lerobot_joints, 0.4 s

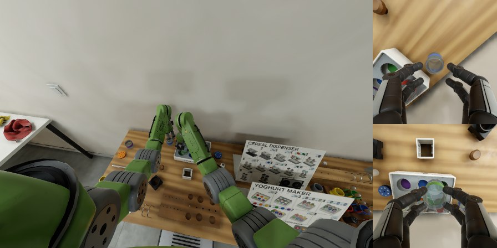R joints -34 16 36 53 131 133 72, 500 86 175, -1 0 -100, -5 100 0, 29, tips 19 -22 146, 18 24 147, -18 23 147, -18 -24 147. L joints 3 29 11 56 140 118 -1, 607 228 111, 0 0 -100, 74 67 0, 47, tips 18 31 147, 18 -31 147, -18 -32 146, -18 32 147. Torso joints 816. Base. Camera 111 14 878, 63 10 -77, 16 -99 0
{"right_j1.pos": -34.1, "right_j2.pos": 15.8, "right_j3.pos": 36.0, "right_j4.pos": 53.1, "right_j5.pos": 131.1, "right_j6.pos": 132.8, "right_j7.pos": 72.4, "right_grip.pos": 23, "right_thumb_x.pos": 19.2, "right_thumb_y.pos": -21.9, "right_thumb_z.pos": 146.1, "right_index_x.pos": 18.4, "right_index_y.pos": 23.6, "right_index_z.pos": 146.5, "right_middle_x.pos": -18.4, "right_middle_y.pos": 23.5, "right_middle_z.pos": 146.6, "right_ring_x.pos": -18.4, "right_ring_y.pos": -24.0, "right_ring_z.pos": 146.9, "left_j1.pos": 3.3, "left_j2.pos": 29.3, "left_j3.pos": 10.6, "left_j4.pos": 56.0, "left_j5.pos": 140.3, "left_j6.pos": 118.1, "left_j7.pos": -0.9, "left_grip.pos": 37, "left_thumb_x.pos": 18.3, "left_thumb_y.pos": 31.4, "left_thumb_z.pos": 146.5, "left_index_x.pos": 18.4, "left_index_y.pos": -31.3, "left_index_z.pos": 146.6, "left_middle_x.pos": -18.4, "left_middle_y.pos": -31.6, "left_middle_z.pos": 146.3, "left_ring_x.pos": -18.4, "left_ring_y.pos": 31.9, "left_ring_z.pos": 146.6, "t1.pos": 815.7, "forward.pos": 0.0, "left.pos": 0.0, "turn_left.pos": 0.0}

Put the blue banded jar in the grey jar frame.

{"right_j1.pos": -34.1, "right_j2.pos": 15.9, "right_j3.pos": 36.0, "right_j4.pos": 53.0, "right_j5.pos": 131.1, "right_j6.pos": 132.8, "right_j7.pos": 72.4, "right_grip.pos": 12, "right_thumb_x.pos": 18.8, "right_thumb_y.pos": -11.5, "right_thumb_z.pos": 142.9, "right_index_x.pos": 18.4, "right_index_y.pos": 5.6, "right_index_z.pos": 140.5, "right_middle_x.pos": -18.4, "right_middle_y.pos": 5.5, "right_middle_z.pos": 140.6, "right_ring_x.pos": -18.4, "right_ring_y.pos": -5.0, "right_ring_z.pos": 140.8, "left_j1.pos": 3.2, "left_j2.pos": 30.1, "left_j3.pos": 9.2, "left_j4.pos": 54.9, "left_j5.pos": 141.6, "left_j6.pos": 115.7, "left_j7.pos": 0.9, "left_grip.pos": 43, "left_thumb_x.pos": 18.3, "left_thumb_y.pos": 35.3, "left_thumb_z.pos": 146.5, "left_index_x.pos": 18.4, "left_index_y.pos": -35.3, "left_index_z.pos": 146.6, "left_middle_x.pos": -18.4, "left_middle_y.pos": -34.6, "left_middle_z.pos": 146.3, "left_ring_x.pos": -18.4, "left_ring_y.pos": 34.9, "left_ring_z.pos": 146.6, "t1.pos": 815.7, "forward.pos": 0.1, "left.pos": 0.0, "turn_left.pos": 0.0}
